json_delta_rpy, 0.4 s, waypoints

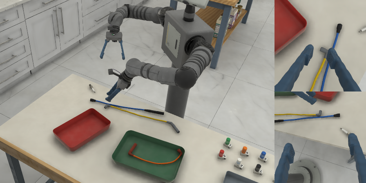R 456 -95 189, 26 70 -67, 92 -39 -5, 124. L 544 174 102, 50 -20 -84, -39 -92 -1, 32. Camera 873 1451 1167, -29 -74 -61, -95 32 6

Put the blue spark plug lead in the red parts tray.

{"right": {"rotation": {"roll": 0.1, "pitch": 0.0, "yaw": 0.0}}, "left": {"position": {"x": 10.7, "y": -60.1, "z": -33.7}, "rotation": {"roll": -0.4, "pitch": -0.5, "yaw": -9.7}}}
